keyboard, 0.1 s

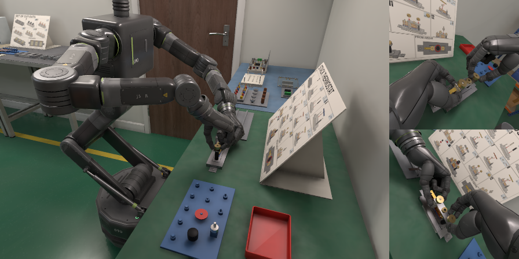R 77 423 642, 0 100 0, 97 0 23, 16, tips 15 30 124, 24 61 125, 6 60 125, -10 40 66, -22 39 59. L 98 457 699, -55 47 -69, -78 0 62, 5, tips 15 -32 124, 16 -61 125, 7 -44 65, -10 -42 57, -21 -41 52. Base. Camera 491, 1 50 87, 100 -1 0

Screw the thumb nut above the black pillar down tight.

R> a1 e3 x3 thumb 0 -2 0 index 0 -1 0 L> x5
